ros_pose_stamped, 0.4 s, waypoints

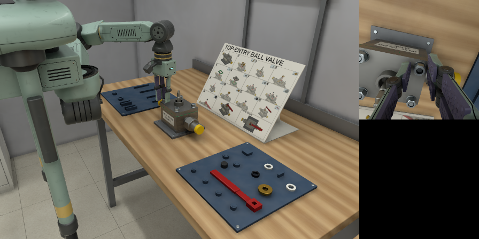R 548 61 113, 0 1 -100, -21 98 0, 26. Base. Camera 73 -834 534, 46 76 -46, 85 -52 0
pose: {position: {x: 0.5478, y: 0.0607, z: 0.1133}, orientation: {x: -0.106, y: 0.994, z: 0.002, w: 0.000}}
gripper: {position: 0.0256}
base: {forward: 0.0000, left: 0.0000, turn_left: 0.000}

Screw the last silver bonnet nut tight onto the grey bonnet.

pose: {position: {x: 0.5487, y: 0.0590, z: 0.1141}, orientation: {x: -0.519, y: 0.855, z: 0.002, w: 0.002}}
base: {forward: -0.0002, left: 0.0002, turn_left: 0.000}
